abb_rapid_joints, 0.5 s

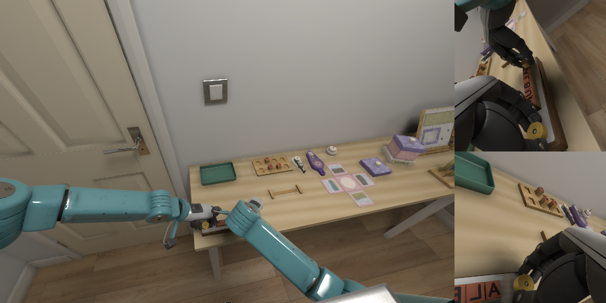R joints 8 8 -38 103 -27 -96 79, 389 -155 43, 0 1 -100, 70 -71 -1, 18, tips 14 31 124, 24 63 125, 6 64 125. L joints 76 21 -121 90 61 -17 13, 392 9 43, 0 -1 -100, -26 96 -1, 18, tips 15 -31 124, 24 -64 125, 6 -64 125. Torso joints 429. Base. Head -11 44. Camera 114 -16 669, 70 -14 -70, -20 -98 0
T_ROB_R: MoveAbsJ [7.6,8.1,-37.6,102.9,-27.2,-95.8,79.1], vmax, fine, tool0;
T_ROB_R: g_MoveTo 17.5;
T_ROB_R: Set_thumb [14.2,31.2,123.8];
T_ROB_R: Set_index [23.7,63.2,125.1];
T_ROB_R: Set_middle [5.6,64.3,125.2];
T_ROB_L: MoveAbsJ [75.6,21.1,-121.1,89.5,60.5,-17.0,13.2], vmax, fine, tool0;
T_ROB_L: g_MoveTo 18.5;
T_ROB_L: Set_thumb [14.8,-30.8,123.8];
T_ROB_L: Set_index [23.9,-64.1,125.1];
T_ROB_L: Set_middle [6.0,-64.4,124.9];
Set_torso [428.8];
Set_base [0.0,0.0,0.0];
Set_head [-11.2,44.5];

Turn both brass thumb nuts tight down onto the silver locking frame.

T_ROB_R: MoveAbsJ [7.8,25.4,-42.1,111.6,-8.2,-75.7,56.9], vmax, fine, tool0;
T_ROB_R: g_MoveTo 26.5;
T_ROB_R: Set_thumb [14.3,25.2,124.0];
T_ROB_R: Set_index [23.9,68.8,125.2];
T_ROB_R: Set_middle [5.6,69.6,125.4];
T_ROB_L: MoveAbsJ [52.7,25.1,-94.6,99.4,18.7,-51.8,56.2], vmax, fine, tool0;
T_ROB_L: g_MoveTo 26.8;
T_ROB_L: Set_thumb [14.6,-26.0,124.0];
T_ROB_L: Set_index [23.7,-68.5,125.1];
T_ROB_L: Set_middle [6.6,-68.4,125.0];
Set_head [-11.2,44.4];
